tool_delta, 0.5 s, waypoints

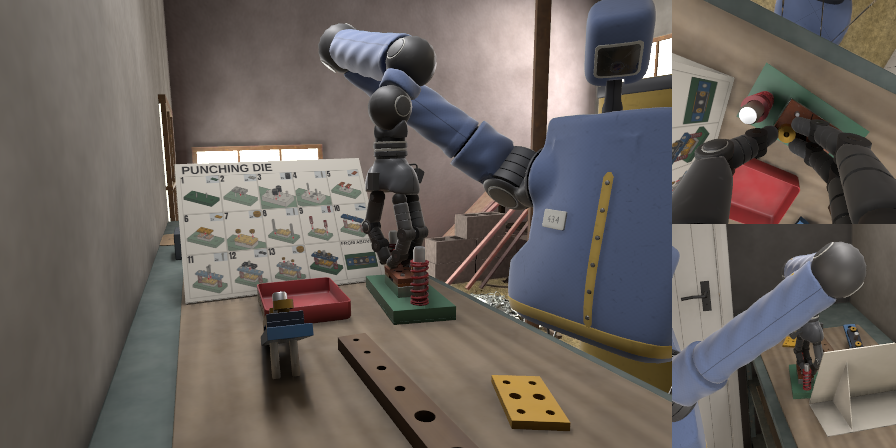R 97 189 836, 0 100 0, 60 0 -80, 15, tips 0 -19 176, 15 19 178, -15 17 178. Camera 281, 0 15 99, 100 3 0

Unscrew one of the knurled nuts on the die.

R498501501501500394485t500527486i500476490m500480491
